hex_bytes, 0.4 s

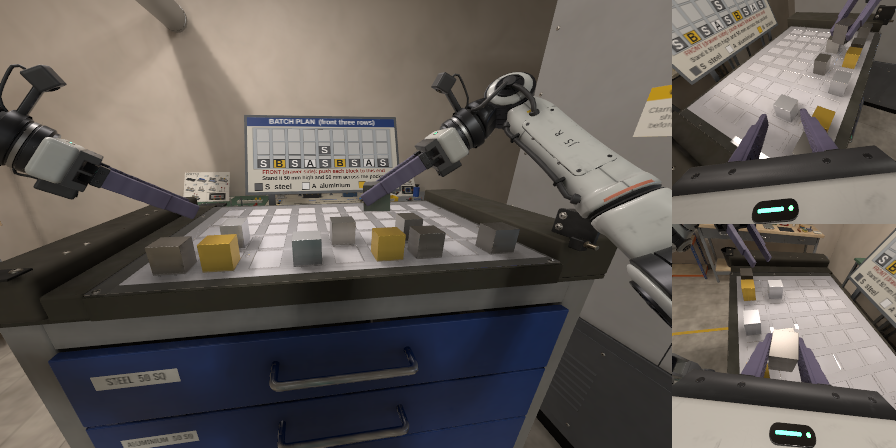R 67 91 441, -78 60 17, 20 -1 98, 42. L -274 103 398, 60 57 56, 69 0 -73, 60. Base. Head 2 19. Camera 448, 0 33 95, 100 0 0

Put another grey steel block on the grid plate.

8045DDA22A697EB644BF9800800800800800800877800800800800800
